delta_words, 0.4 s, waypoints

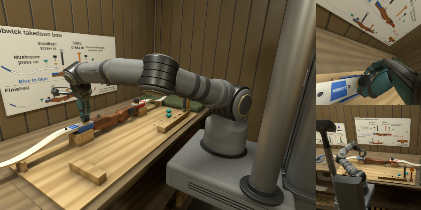R -293 271 693, 0 100 -1, -16 1 99, 34, tips 14 16 105, 21 62 105, 4 62 105. Base. Camera 388, 1 29 96, 100 -3 0

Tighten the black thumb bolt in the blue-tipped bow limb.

R right 4 down 4 away 1 ccw 59 close 1t499500500i500501500m501500501 B500500500
